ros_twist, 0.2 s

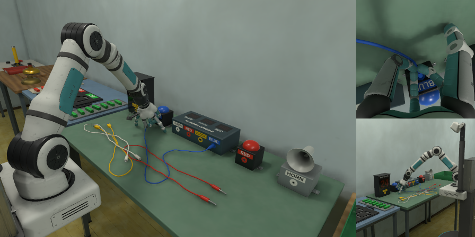R 670 268 28, 45 14 -88, 83 29 47, 1, tips 0 -6 133, 90 -29 145, 12 1 131, -7 3 132, -89 -29 145. Base. Camera -67 -646 582, 65 64 -41, 70 -71 2

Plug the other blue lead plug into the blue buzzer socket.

twist: {linear: {x: 0.002, y: 0.003, z: 0.002}, angular: {x: 0.00, y: 0.00, z: 0.00}}
gripper: {position: 0.004}
thumb: {thumb_x: 0.000, thumb_y: -0.070, thumb_z: 0.022}
index: {index_x: 0.053, index_y: -0.018, index_z: -0.028}
middle: {middle_x: 0.041, middle_y: 0.041, middle_z: 0.012}
ring: {ring_x: -0.042, ring_y: 0.050, ring_z: 0.011}
little: {little_x: -0.051, little_y: -0.013, little_z: -0.030}
cmd_vel: {linear: {x: -0.002, y: 0.000}, angular: {z: 0.00}}
